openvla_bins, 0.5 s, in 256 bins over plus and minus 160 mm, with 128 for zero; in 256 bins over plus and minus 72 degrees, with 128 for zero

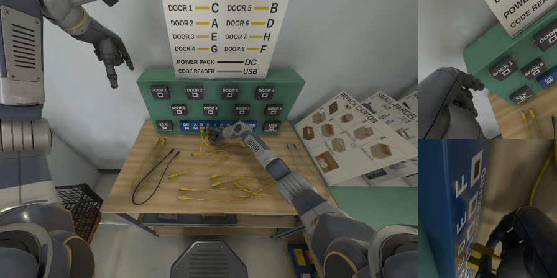R -11 -47 804, -87 -33 36, 7 64 77, 1, tips 19 36 107, 18 60 109, 7 45 63, -10 42 56, -22 42 51. L -251 -190 408, 0 67 74, -1 74 -67, 72, tips 15 12 123, 15 -106 124, 6 -44 74, -10 -41 67, -21 -39 60. Base. Head 0 48. Camera 646, 0 -67 -74

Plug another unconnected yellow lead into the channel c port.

129 121 133 128 128 128 0 128 128 128 128 127 127 128 128 128 128 129 127 128 128 128 128 128 128 128 128 128 191 128 128 128 128 128 128 128 128 128 128 128 128 128 128 128 128 128 128 128 128
